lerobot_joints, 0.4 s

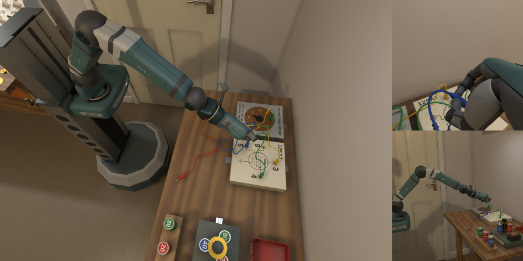R joints 18 34 87 -1 47, 774 -190 951, 59 28 -76, 58 -80 16, 0, tips 18 35 105, 19 55 108, 7 45 63. Torso joints 491. Base. Camera 675 -560 1556, -13 50 -85, 98 17 -5
{"j1.pos": 17.6, "j2.pos": 34.1, "j3.pos": 87.3, "j4.pos": -0.9, "j5.pos": 47.3, "grip.pos": 0, "thumb_x.pos": 17.9, "thumb_y.pos": 35.5, "thumb_z.pos": 105.1, "index_x.pos": 19.1, "index_y.pos": 54.8, "index_z.pos": 107.6, "middle_x.pos": 6.8, "middle_y.pos": 44.9, "middle_z.pos": 62.7, "t1.pos": 491.2, "forward.pos": 0.0, "left.pos": 0.0, "turn_left.pos": 0.0}

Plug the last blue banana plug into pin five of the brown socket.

{"j1.pos": 11.9, "j2.pos": 43.9, "j3.pos": 81.2, "j4.pos": -11.1, "j5.pos": 63.6, "grip.pos": 0, "thumb_x.pos": 20.2, "thumb_y.pos": 52.8, "thumb_z.pos": 94.6, "index_x.pos": 23.1, "index_y.pos": 34.9, "index_z.pos": 92.7, "middle_x.pos": 6.8, "middle_y.pos": 45.0, "middle_z.pos": 62.6, "t1.pos": 491.1, "forward.pos": -0.1, "left.pos": 0.0, "turn_left.pos": 0.0}
